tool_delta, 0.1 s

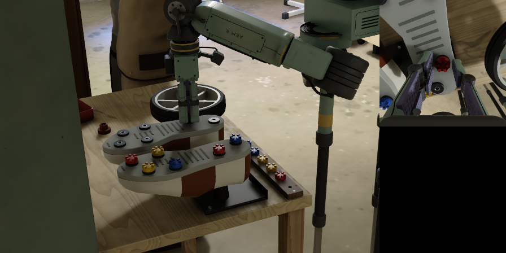R -34 604 1328, 0 100 0, -5 0 100, 31. Base. Camera 756, -2 44 90, 100 5 0

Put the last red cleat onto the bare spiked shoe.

R500500498500500497507
